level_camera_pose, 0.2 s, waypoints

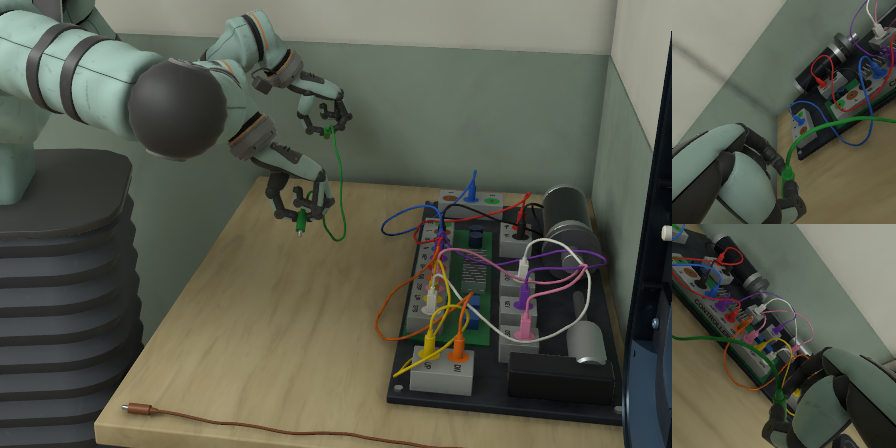R -37 488 1117, 6 100 -6, 99 -7 -15, 3, tips 15 27 91, 15 47 92, 5 37 53. L -7 487 1477, 14 99 7, -98 15 -15, 3, tips 15 -27 90, 15 -47 92, 6 -38 53. Base. Camera 1484, 0 40 92, 100 -1 0
R491622529506600494599493485003t500500500i500500500m500500500 L498622619514599507402515485003t500500500i500500500m500500500 B500500500

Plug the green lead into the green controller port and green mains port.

R491622529506600494599493485000t502519488i504482487 L499622619514599507402514485000t502484490i504516488 B536519499
